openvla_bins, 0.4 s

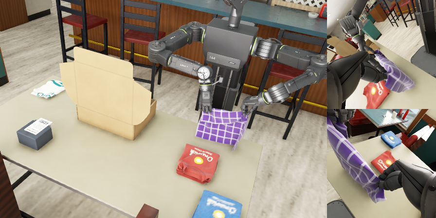R 239 8 1488, 17 68 72, -12 74 -67, 0, tips 13 34 105, 18 43 106, 3 40 105, -10 38 102, -24 40 92. L 407 16 1404, -14 78 61, 81 45 -39, 0, tips 12 -31 105, 17 -40 105, 2 -42 106, -10 -38 102, -23 -40 92. Base. Camera 1031, 9 -81 -58

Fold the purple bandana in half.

121 102 113 111 118 136 0 128 128 128 128 128 128 128 128 128 128 128 128 128 128 128 124 111 119 131 96 101 0 128 128 128 128 128 128 128 128 128 128 128 128 128 128 128 128 128 128
